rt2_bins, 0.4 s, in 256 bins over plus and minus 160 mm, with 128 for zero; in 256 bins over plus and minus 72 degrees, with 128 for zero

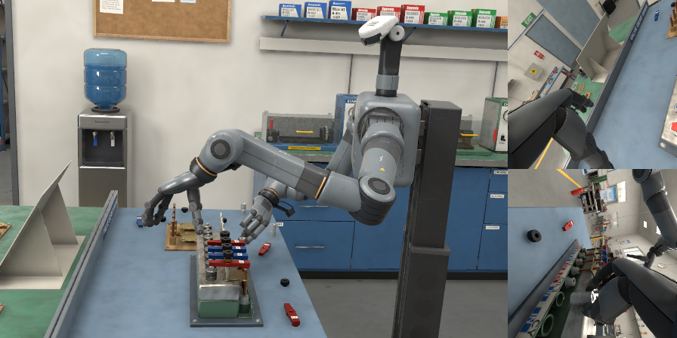R 431 182 118, 61 28 -74, -22 96 19, 8, tips 17 28 124, 25 60 125, 6 45 63, -14 43 57. L 542 541 268, 5 16 -99, -96 26 -1, 96, tips 17 13 122, 29 -106 123, 6 -107 125, -18 -107 121. Base. Camera 223 1826 719, 11 -97 -23, -99 -13 5

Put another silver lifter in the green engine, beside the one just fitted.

0 135 135 109 128 128 130 255 128 128 128 128 128 128 128 128 128 128 128 128 128 128 128 128 128 128 0 128 128 128 128 128 128 128 128 128 128 128 128 128 128 128
